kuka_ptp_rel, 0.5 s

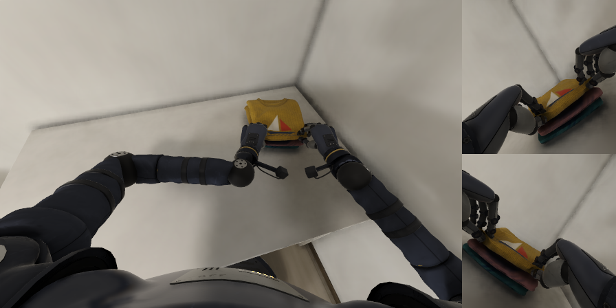R joints 5 47 -24 120 0 -29 49, 557 -205 68, 63 24 -74, 72 17 67, 2, tips 18 39 124, 23 55 127, 9 56 128, -12 47 122, -28 49 109. L joints 53 19 -87 110 -24 -76 91, 541 -63 68, 63 -23 -74, -74 9 -66, 1, tips 17 -38 124, 22 -54 127, 7 -54 127, -13 -47 122, -28 -49 109. Torso joints 612. Base. Head 6 54. Camera 123 7 533, 58 6 -81, 10 -100 0

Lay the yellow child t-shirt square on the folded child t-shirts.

R: PTP_REL {A1 -0.74, A2 -0.03, A3 0.09, A4 -0.14, A5 -0.21, A6 0.23, A7 0.02}
R: GRIP(0.0)
L: PTP_REL {A1 -0.61, A2 -0.10, A3 -0.30, A4 -0.28, A5 -0.78, A6 0.06, A7 0.34}
L: GRIP(0.0)
